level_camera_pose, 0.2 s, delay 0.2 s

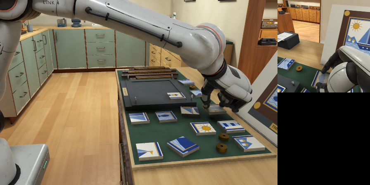R 251 291 670, -7 86 50, 99 -1 15, 18, tips 22 39 177, 22 94 178, 9 62 92, -14 58 82, -30 58 74. Base. Camera 346, 0 36 93, 100 -1 0
R563573418493586550599499515018t500500500i500500500m500500500r500500500l500500500 B500500500

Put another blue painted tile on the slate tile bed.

R563563418493586550599499515003t501519494i503480494m500500497r500502497l500501498
